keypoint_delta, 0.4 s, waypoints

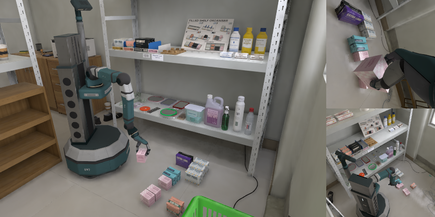R -169 971 1373, -7 92 -38, 98 0 -19, 52, tips 15 13 125, 21 79 125, 4 80 126. Base. Camera 1253, 0 40 92, 100 1 0

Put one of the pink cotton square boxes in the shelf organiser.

R504376501512500492503496495t500502500i500500500m500498500 B500500500
